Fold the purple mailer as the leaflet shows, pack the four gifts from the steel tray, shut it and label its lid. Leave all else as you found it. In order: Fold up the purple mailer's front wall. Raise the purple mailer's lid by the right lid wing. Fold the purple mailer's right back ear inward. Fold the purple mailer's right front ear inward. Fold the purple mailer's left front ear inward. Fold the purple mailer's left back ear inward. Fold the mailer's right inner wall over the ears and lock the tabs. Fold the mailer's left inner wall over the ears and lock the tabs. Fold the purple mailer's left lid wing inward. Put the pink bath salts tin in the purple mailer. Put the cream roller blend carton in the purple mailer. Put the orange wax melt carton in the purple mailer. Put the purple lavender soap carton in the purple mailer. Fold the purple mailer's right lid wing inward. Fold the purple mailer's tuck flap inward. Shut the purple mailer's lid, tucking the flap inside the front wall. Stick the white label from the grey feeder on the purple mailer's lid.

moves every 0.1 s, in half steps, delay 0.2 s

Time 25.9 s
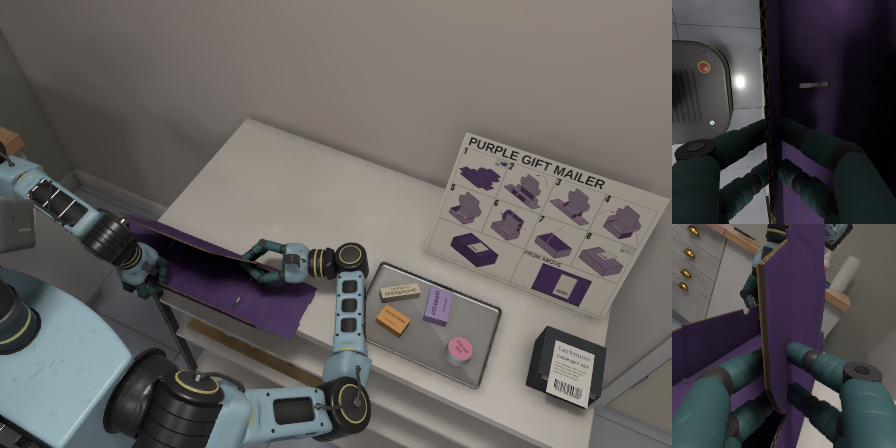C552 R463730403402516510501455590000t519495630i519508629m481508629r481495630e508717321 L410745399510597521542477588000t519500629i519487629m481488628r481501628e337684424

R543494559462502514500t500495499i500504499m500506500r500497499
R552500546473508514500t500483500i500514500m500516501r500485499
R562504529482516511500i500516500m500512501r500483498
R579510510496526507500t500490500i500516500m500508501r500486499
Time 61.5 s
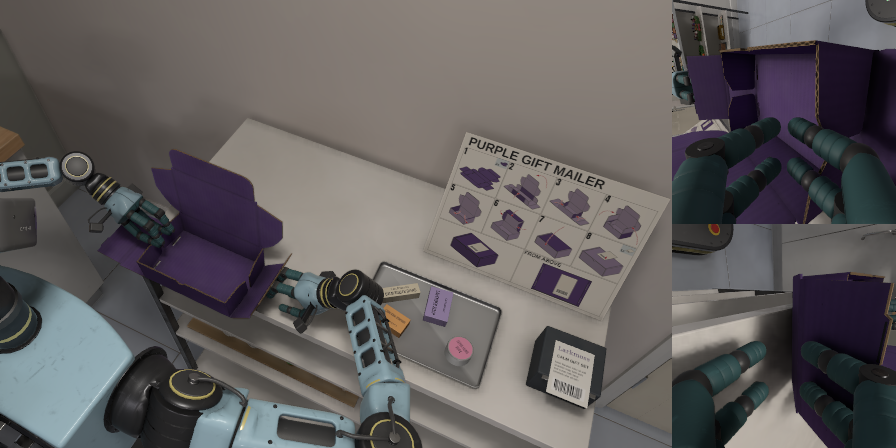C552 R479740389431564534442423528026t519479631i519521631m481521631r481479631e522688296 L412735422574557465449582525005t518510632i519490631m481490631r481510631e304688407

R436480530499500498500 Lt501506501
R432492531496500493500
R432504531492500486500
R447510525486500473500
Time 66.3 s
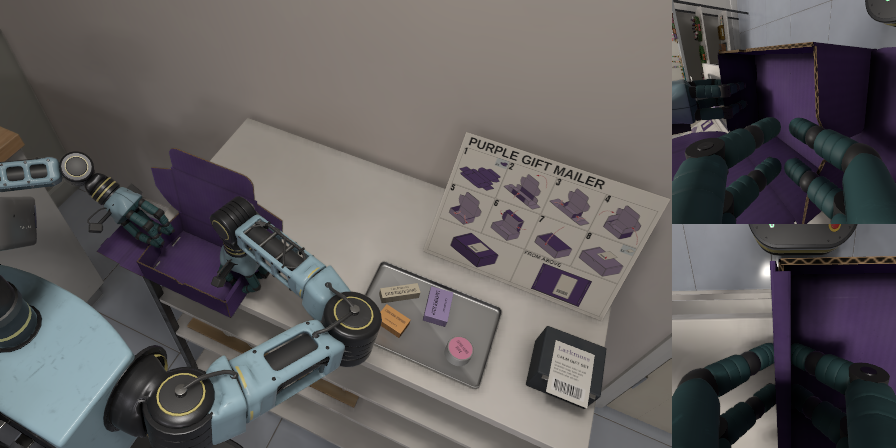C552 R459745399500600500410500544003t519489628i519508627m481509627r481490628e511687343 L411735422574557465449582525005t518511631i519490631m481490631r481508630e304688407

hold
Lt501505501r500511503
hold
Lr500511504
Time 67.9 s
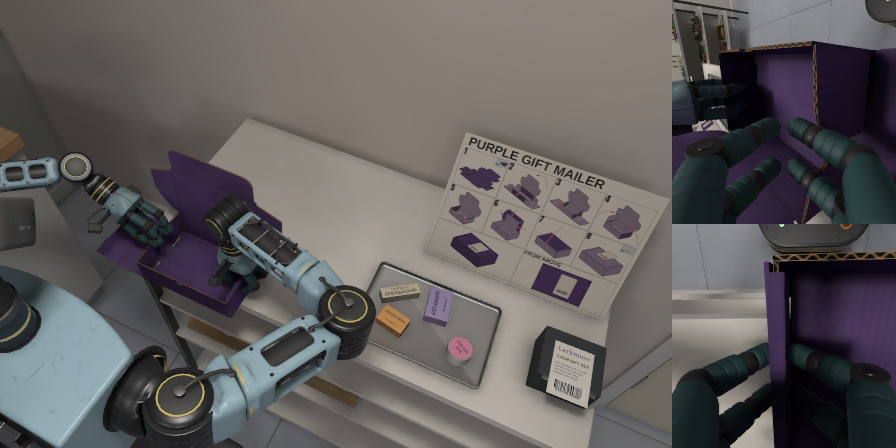C552 R459745399506600497410507544007t519488628i519510627m481511628r481488628e510687345 L411735422574557465449582525004t519510631i519490631m481490631r481510631e304688407

R502500499504500507500
R501494498506500513500
R503484497509500516500
R503464497509500518500 Lt500506502
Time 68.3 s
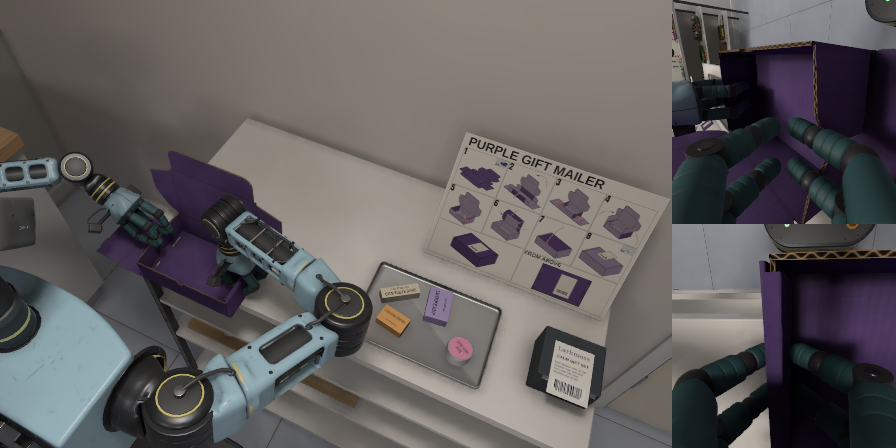C552 R459746399507600497410508543009t519487628i519512627m481512628r481487628e509687347 L411735422574557465449582525004t519510631i519490631m481490631r481510631e304688407

R504446499509500516500
R502432499506500515500
R506432498506500515500i500499499m500499499
R520452490510500522500
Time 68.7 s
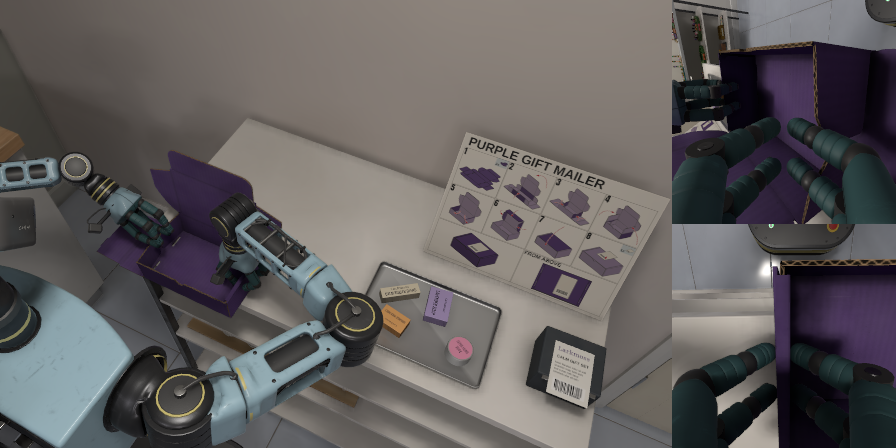C552 R459740399497600502410497543009t519487628i519512627m481512628r481487628e512686342 L411735421574557465449582525004t519510631i519490631m481490631r481510631e304688407

R533478483512500528500t500499501i500502501m500503501r500498501 Lt501506503
R533496483511500524500t500496502i500505503m500506503r500496502
Rt500495502i500507503m500507503r500495502
Rt500495502i500506503m500506502r500495502 Lr500511503
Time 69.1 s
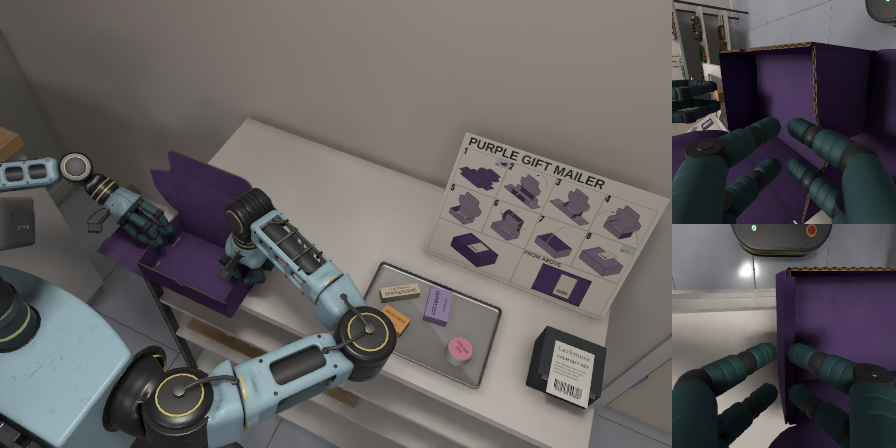C552 R462732397485599508411483543010t519486628i519512627m481512628r481486629e517684335 L411735422574557465449582525004t518510631i519490631m481490631r481510631e304688407

Ri500505502
Lt501506501
hold
R501502498m500501501r500499500 Lr500510503
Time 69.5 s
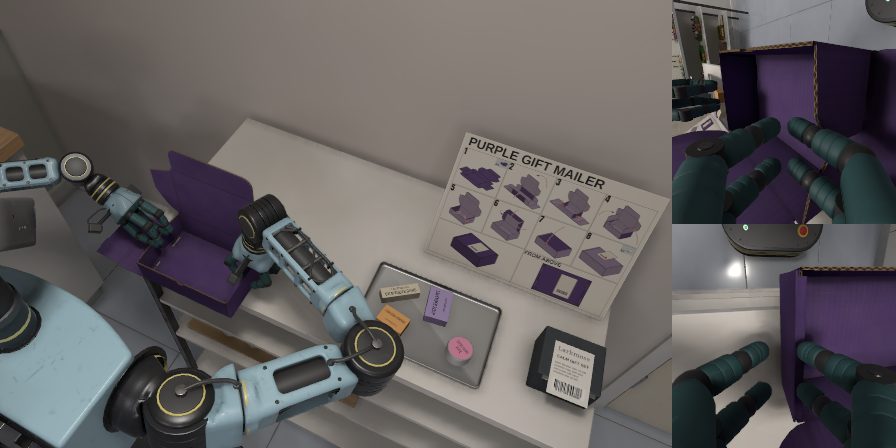C552 R464732397481598509412479543022t519481631i519518631m481519630r481481631e519685330 L411735421574557465449582525004t519510632i519490631m481490631r481511631e304688407

R499510496
R498520494
R499524496
R499524498
R500522500
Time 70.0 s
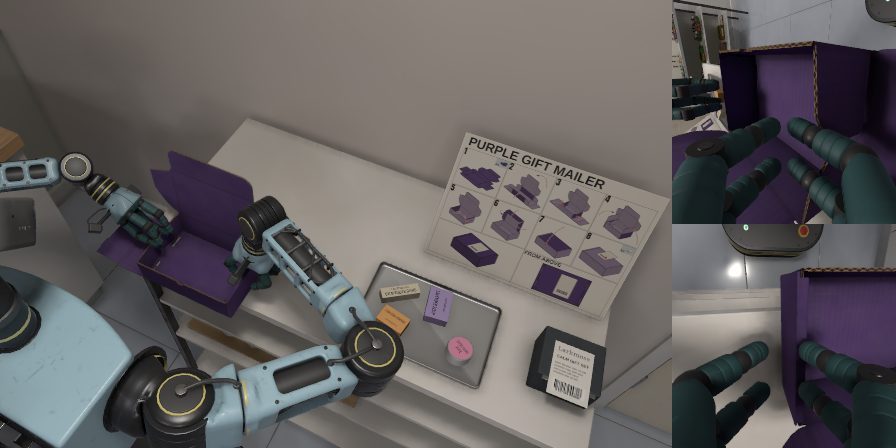C552 R464734396481598509412479543023t519481631i519519631m481520631r481480631e519686330 L411735421574557465449582525004t519510631i519490631m481490631r481510631e304688407

R500526500
R502526499i500501501
R501518498 L505508497r500509503
R501502498e498494507 L516506491
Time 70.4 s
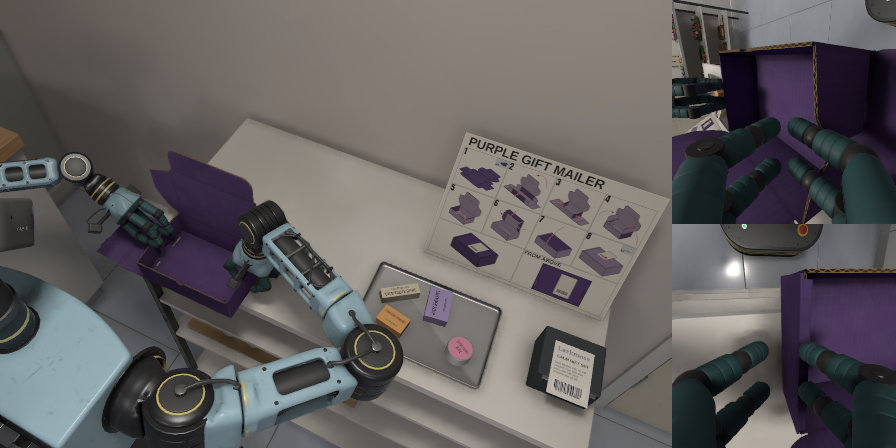C552 R463736396480598510412478542023t519481631i519519630m481520631r481480631e519686329 L411735421574557465449582525004t519510631i519490631m481490631r481511631e304688407

R498488499494500493500t500490500i500511502m500510501r500491500e498484515 L524496487
R488480501491500484500t500479500i500526501m500525500r500479500 L522474488r500508502
R476476504489498474500t500481500i500529499m500528499r500480500 L500458494t500513501i500492500m500491500r500516501
R468474504485500469500i500515499m500515499 L455454502498500494500t500513499i500489500m500489500r500516499
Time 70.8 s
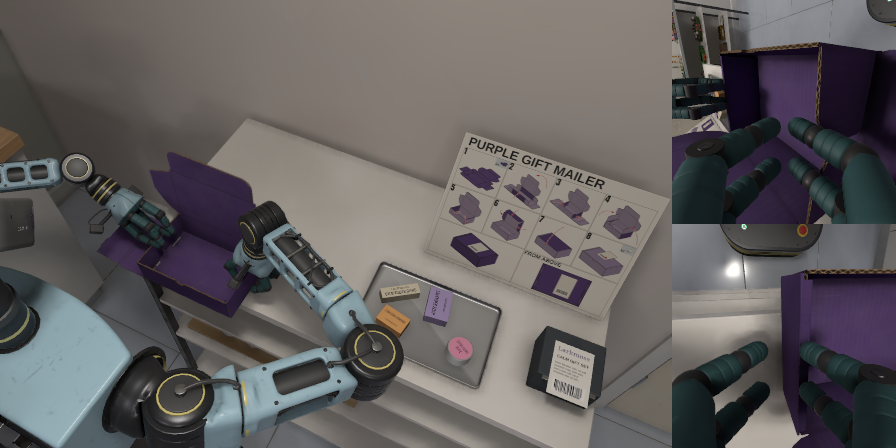C552 R463736396481598510412479543027t519478631i519521631m481521631r481479631e519686329 L413735421574557465449582525005t519511631i519490631m481490631r481512632e305688407

R468478503486512471500i500503499m500503500 L414466504498500492500t499506499r500505498
R477486500488552480500i500497500m500497500 L388488501495500491500t499499499r500497498
R489494499494592491500 L386508493495502491500i500498500
R499500498497622497500 L391532480495502491500r500496499
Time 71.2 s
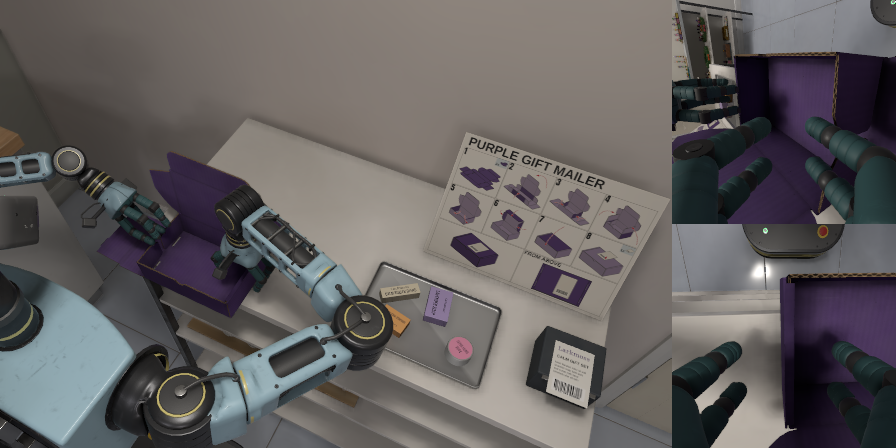C552 R460732397496600502411495544068t519460631i519544631m481544631r481460631e514682340 L408729421575555464450583524027t519524632i519481631m481481631r481527633e300685404

R501500498500632500500 L398548467495502489500
R501500498500636500500i500499500e500502500 L402560460495500489500
R499500498500636500500 L402564458495500489500
R501500498500636500500 L403566456495500489500
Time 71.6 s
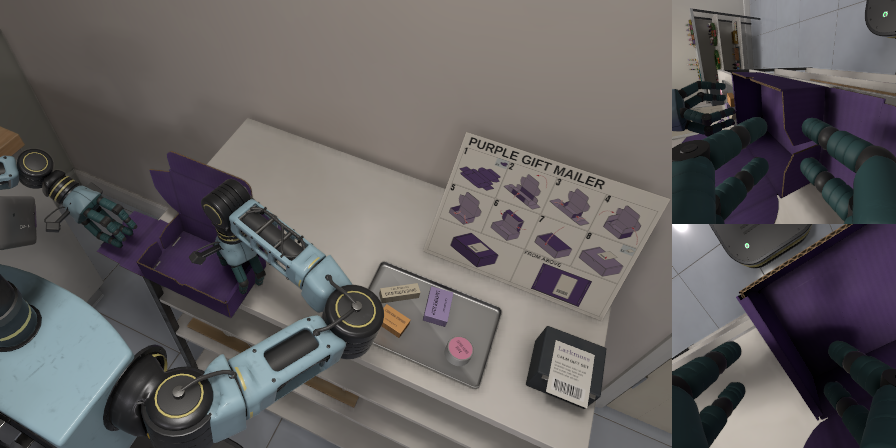C552 R458731397500600500451501587066t519460631i519542631m481541631r481459631e512683343 L390732419578550463455587522026t518521631i519479631m481479631r481522631e291677393

R502510499500624500500 L412560459495502491500
R505536505502586499500 L441540472
R507566511 L471520485
R506598509
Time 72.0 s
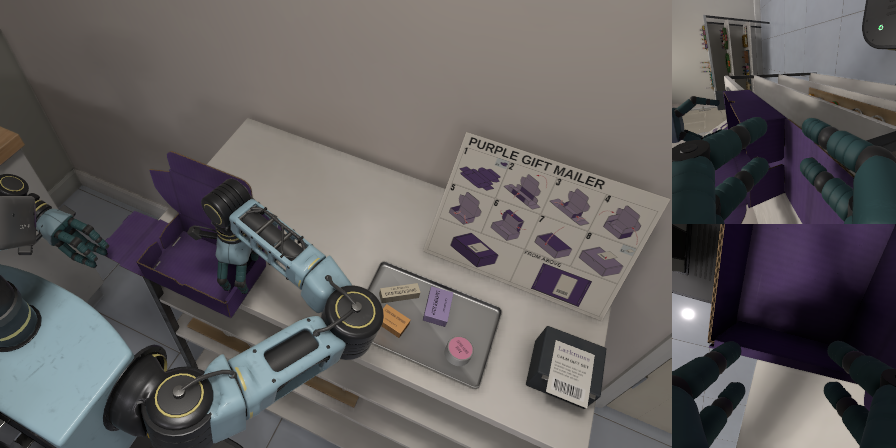C552 R458731397500600499525501597066t519460631i519542631m481541631r481459631e512684343 L374743412582543462461590519026t518521631i519479631m481479631r481521631e288673387

R505608503e493540496
R502590499e495532495
R501560498e497520497 L499500498500500500500
R499530496
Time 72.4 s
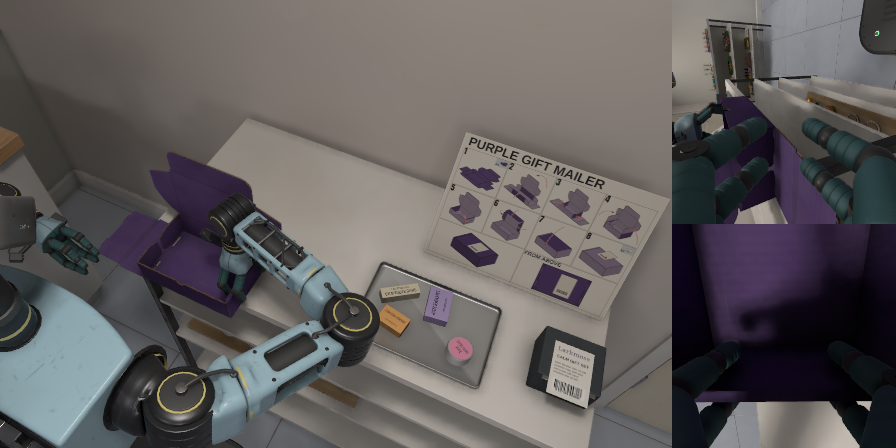C552 R459745399500600499544500590066t519460631i519541631m481541631r481459631e511689343 L370745410582542461462591519026t518521631i519479631m481479631r481521631e288672387

hold
R501514498 L502500499
Rt500498501i500499501
R501514498
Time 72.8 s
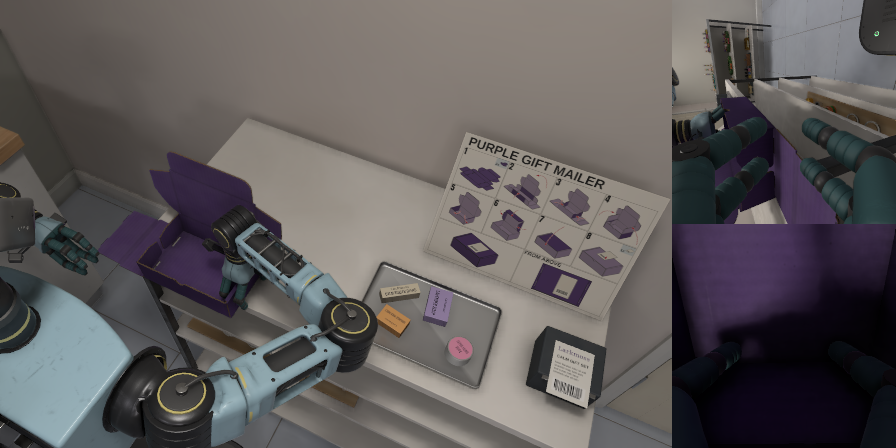C552 R459751399500600500543500590066t519460630i519542631m481541631r481459631e511691342 L370745410582542461462591519026t518521631i519479631m481479631r481521631e288673387

Ri500499501
L501522498
L502554499500498500500
Ri500499501 L512560520
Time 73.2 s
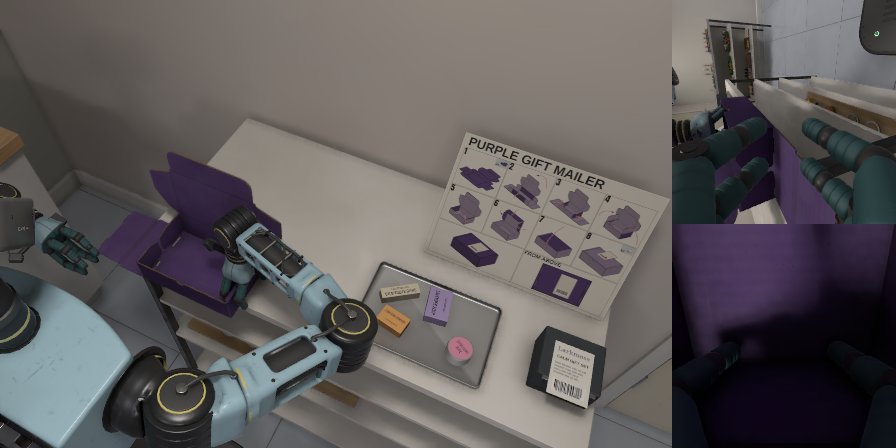C552 R459751399499600500544500590066t519459631i519541631m481541631r481459631e511692342 L370745410582542461462591519026t518521631i519479631m481479631r481521631e288673387

L525542553
L539516585
Rt500498501 L551502604e544550556
Ri500499501 L546486595
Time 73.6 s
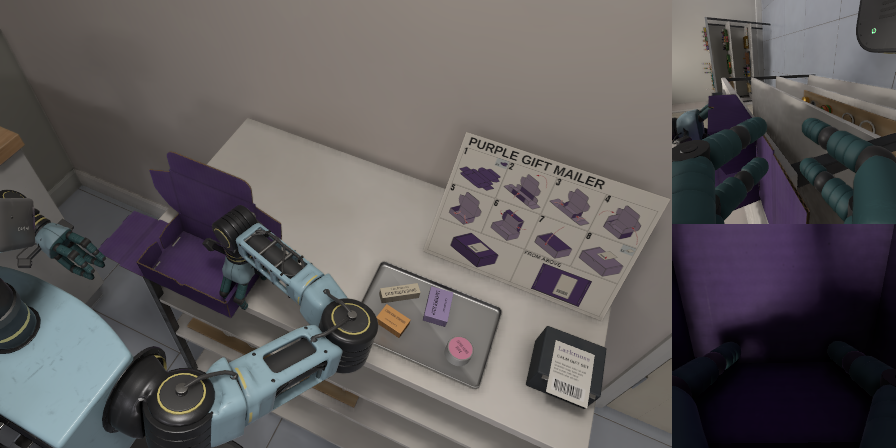C552 R459751399499600500544500590066t519459631i519541631m481541631r481459631e511692342 L371753413582542461462591518026t518521631i519479631m481479631r481521631e290679391

L535470576
L522446544
Rt500499501i500500501 L514422521
L518406506497500497500
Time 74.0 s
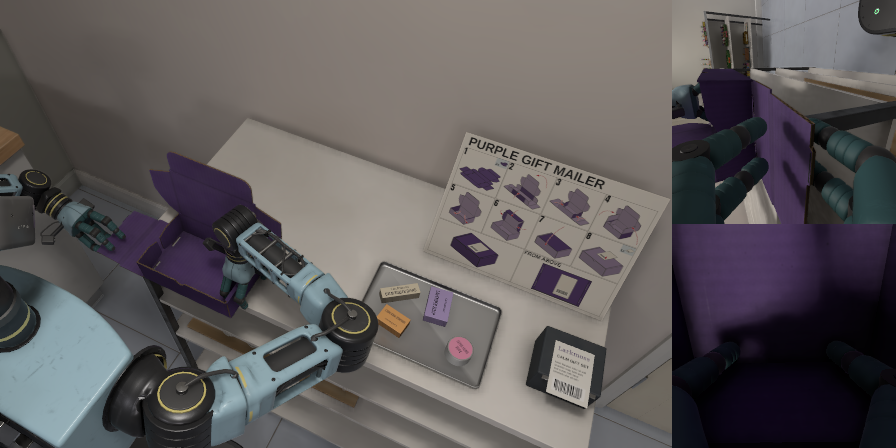C552 R459751399499600501544500590066t518459631i519540631m481541631r481459631e511691342 L379752429582542461462591518026t518521631i519479631m481479631r481521631e297686399

L528400495495500491500
L541404489492500486500
L554410484491500482500r500499500
L563422479490500478500t501499499
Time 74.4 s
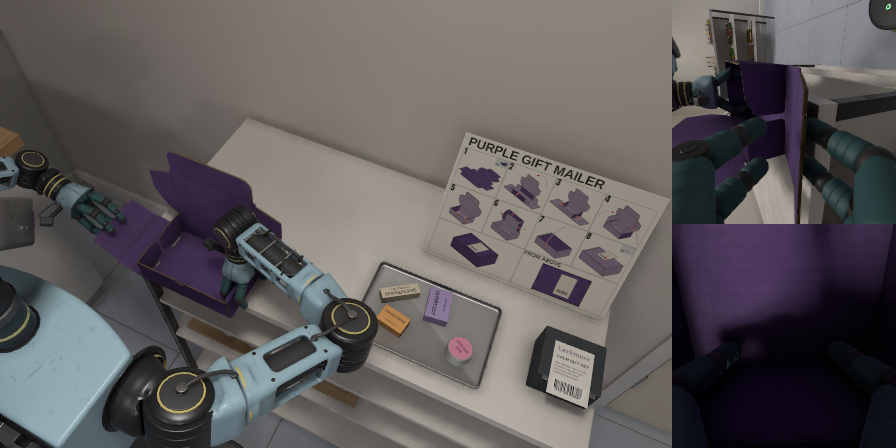C552 R459751399499600500544500590066t518459631i519541631m481541631r481459631e511691342 L381738431583541461463591517026t518522631i519479631m481479631r481522631e295682398

L568436477489500474500
L568452477488502470500e513536509
L561466480485500469500t500499500e516562504
L554480484485500467500t500499500r500498500e518580497
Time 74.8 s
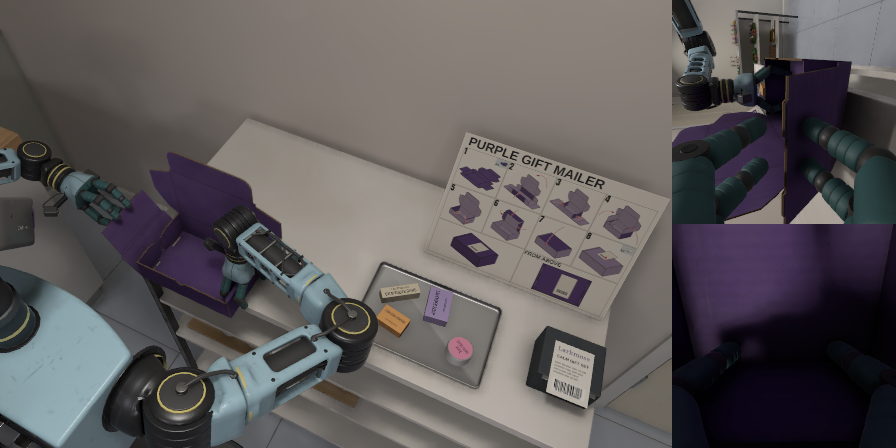C552 R459751399499600500544500590066t518459631i519541631m481541631r481459631e511691342 L391725428586529459474596512026t519522631i519479631m481479631r481522631e295681398

Rt500498500 L548494485482498465500e523592492
L544502488484498465500e528592490
L533506491487498475500t500501501
hold
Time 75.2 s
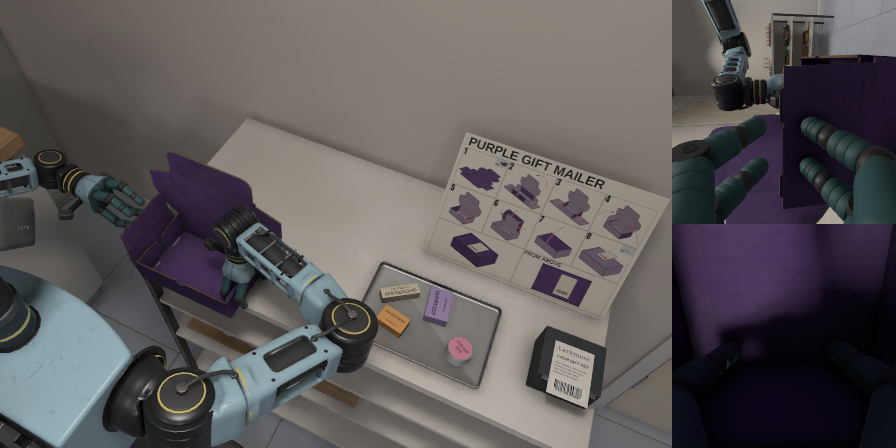C552 R459751399499600500544500590066t518459631i519541631m481541631r481459631e511691342 L401720425590509457492600504025t519520631i519479631m481479631r481521631e298693399

hold
L503500497499500498500t499500500r500501500
L502500499
hold
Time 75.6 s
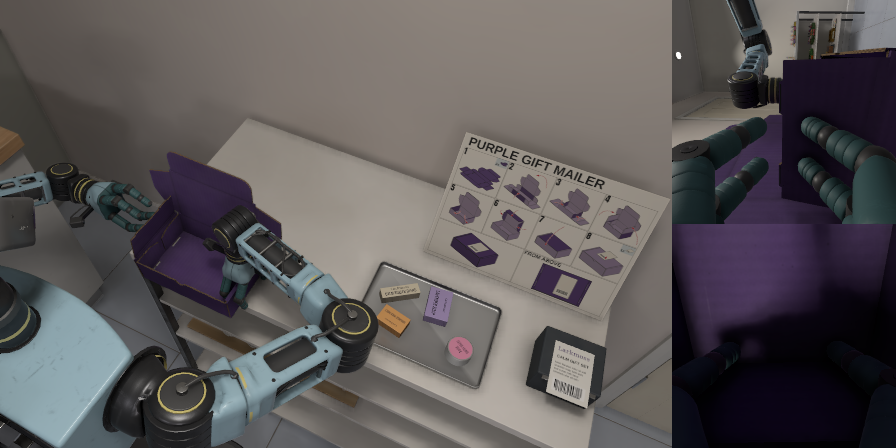C552 R459751399499600501544500590066t518459631i519541631m481541631r481459631e511691342 L404720424590497457503600498025t519521631i519479631m481479631r481520631e301701398

hold
L502514499499500498500
L501534502498500494500e514536492
L499552502500500500500t500501500e518542489
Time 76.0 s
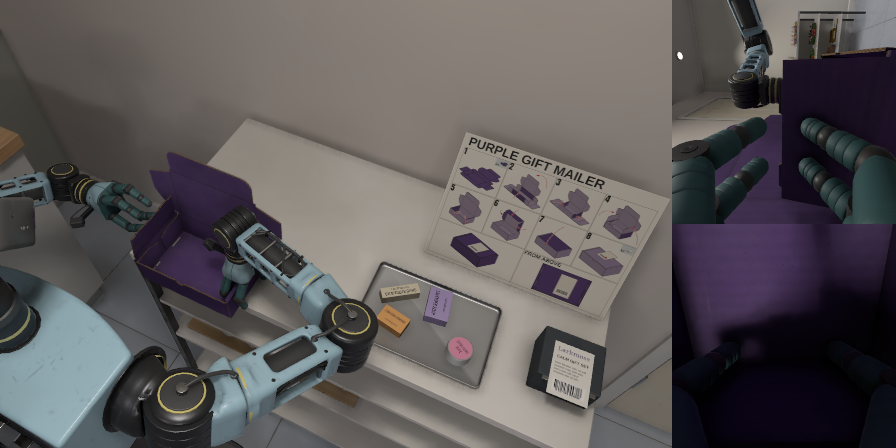C552 R459751399499600501544500590066t518459631i519541631m481541631r481459631e511691342 L404720424590496457503600498025t518521631i519479631m481479631r481521631e301701398

Rt501498501 L495558503506500513500e511532489
L496550501514500527500r500501500e502512491
Ri500501500 L501538498518500537500t501501500e493494498
L507522496520500542500e489476505
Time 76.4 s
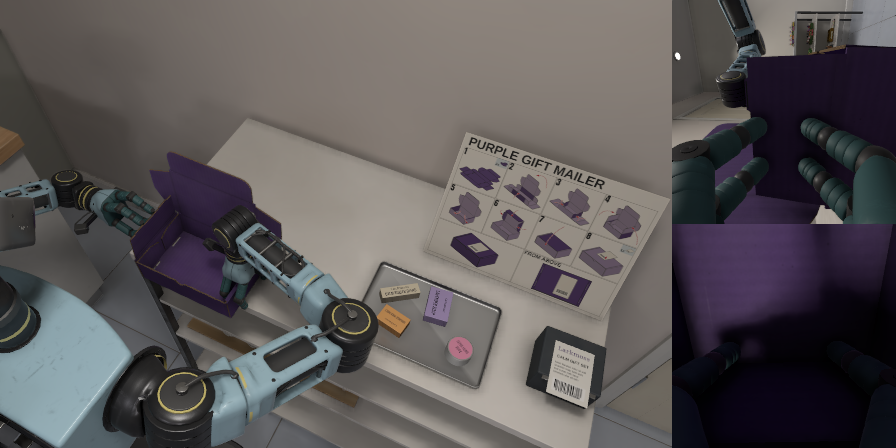C552 R459751399499600501544500590066t519459631i519541631m481541631r481459631e511691342 L404728425590499457501600499025t518521631i519479631m481479631r481520631e303706396

L511512495521500546500
L511504495523500548500
L511500495523500548500
Rt500497500 L513500494523500548500
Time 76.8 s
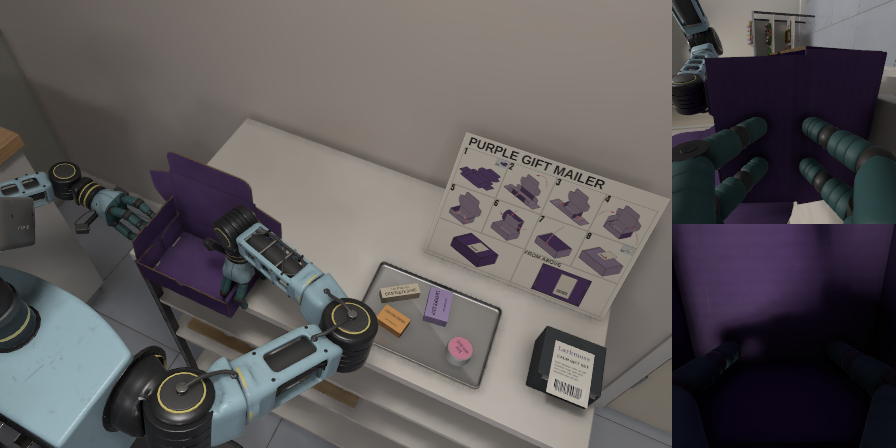C552 R459751399499600500543500590066t519459631i519541631m481541631r481459631e511691342 L405733425587525458478597510026t519522631i519479631m481479631r481521631e302704397

L513502494521500546500
L515504494521500546500
L514504492521500546500
L516506491523500548500
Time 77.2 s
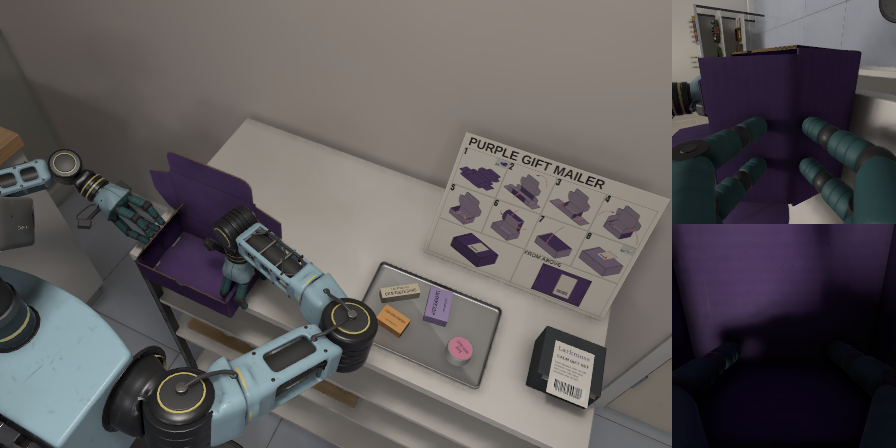C552 R459751399499600500544500590066t519459631i519541631m481541631r481459631e511691342 L406734424577552463453585522026t519522631i519479631m481477631r481521631e302698400

L514510492523500548500m500503500
L513512494523500548500m500503499
L513514494521500548500
L513516494521500548500m500504499
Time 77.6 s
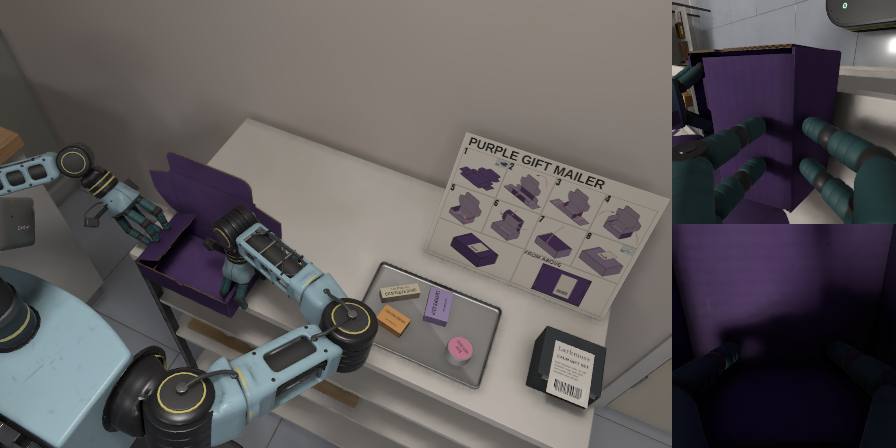C552 R459751399499600500544500590066t519459631i519541631m481541631r481459631e511691342 L408735423560574471433567532027t519522631i519478631m481477631r481521631e305696405

L511518495523500548500i500502500
L511520495523500548500
Ri500501501 L511522495523500548500
L511526495521500546500e579498539
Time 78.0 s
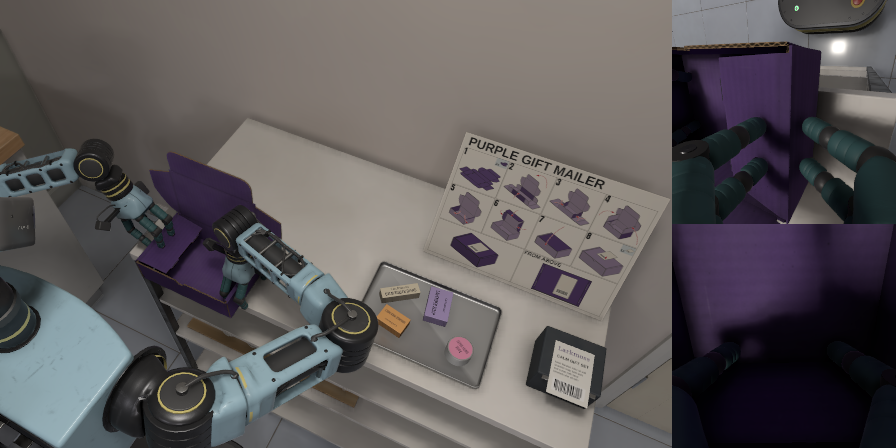C552 R459751399499600500544500590066t519459631i519541631m481541631r481459631e511691342 L409738423538591482418542539027t519522631i519479631m481479631r481521631e314698411

Rt500497501 L509532495521500548500t499499500m500500501r500499500e578498535
L505532497521500546500t499495500m500499501r500495500e574496530
L499528498520500542500t500495500
L498520501515500531500t500495500i500501500r500495500
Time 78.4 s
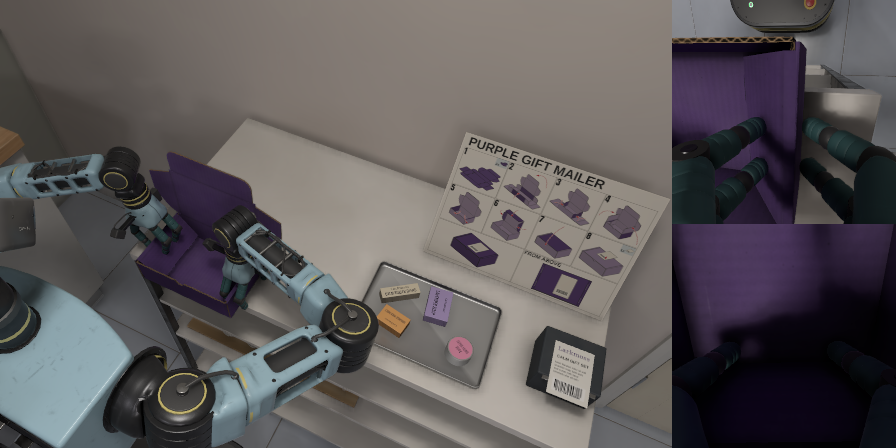C552 R459751399499600501543500590066t519459631i519541631m481541631r481459631e511691342 L410742422513599494411514543026t519521631i519479631m481479631r481521631e326699417

Ri500501501 L496514501509500518500t500499500i500502500m500502500r500499500
L494506502501500504500t500490496i500519493m500519493r500484493
L494500502495500489500t500480490i500533484m500533484r500470483
L492494502490500478500t500475485i500540475m500540475r500463475
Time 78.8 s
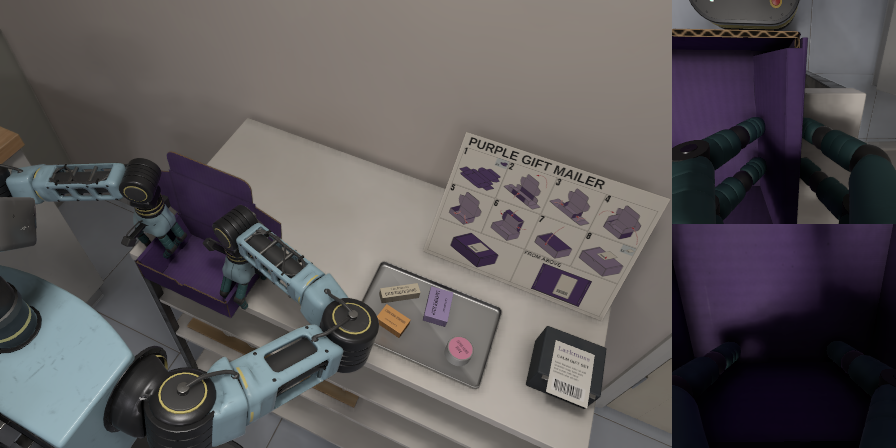C552 R459751399499600501543500590066t519459631i519541631m481541631r481459631e511691342 L410745423496600502410496543021t518516631i519479631m481479631r481516631e336699420

L490488503485500469500t500477487i500537477m500537477r500465477
L494486502485502467500t500482490i500527483m500527483r500470480
L494488502486500473500
L494494502494500487500i500528482m500528482
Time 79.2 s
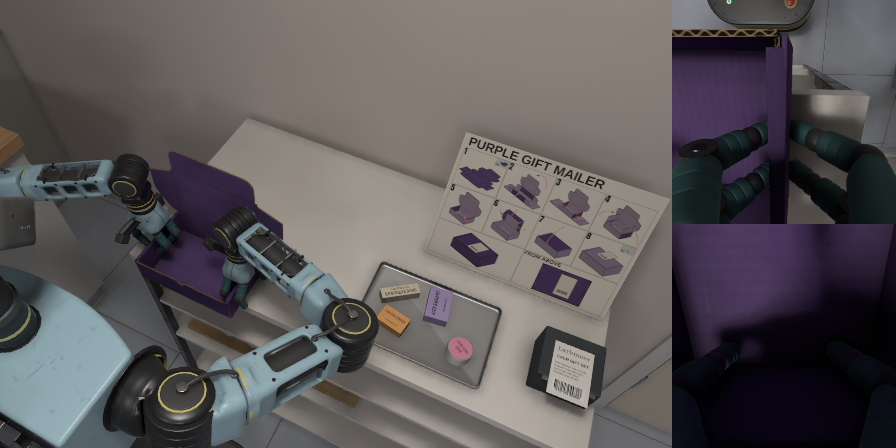C552 R459751399499600501543500590066t518459631i519541631m481541631r481459631e511691342 L409744423508600496410509543003t518509627i519490628m481490628r481509628e330699418

L498498501504500507500i500529481m500529481r500472481
L502502499510502522500
L504504499515500533500
Ri500502500 L504504499512500530500
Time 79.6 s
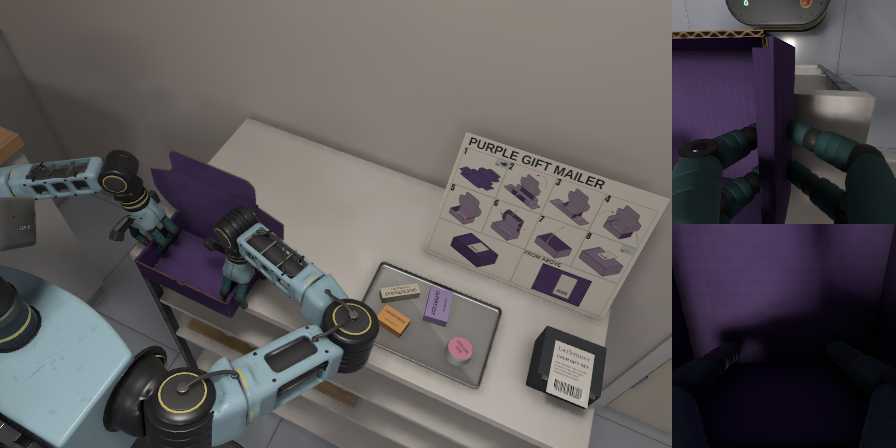C552 R459751399498600501543500590066t519459631i519541631m481541631r481459631e511691342 L408744423513599494411515542003t518508627i519489629m481488629r481507627e325698416

hold
hold
hold
hold
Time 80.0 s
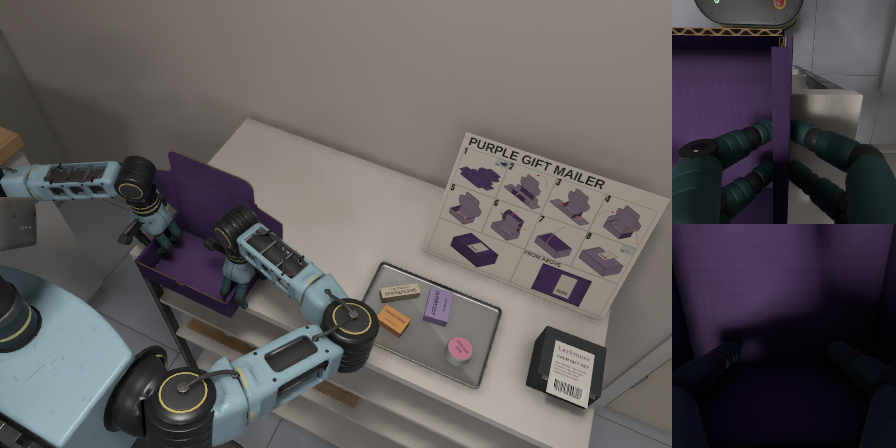C552 R459751399499600501543500590066t519459631i519541631m481541631r481459631e511691342 L408745423499600500410499543003t518508627i519489628m481489628r481508628e333699419

L499502498505502509500t500488494i500521488m500521488r500479487
Rt500497500 L501506498509502516500t500497498i500507497m500507497r500493497
L501506498509500516500t500501500i500499500m500499500r500501500
Ri500502501 Lt500503500i500497500m500496500r500503500
Rt500498500 L501500498500500500500i500497500m500497500
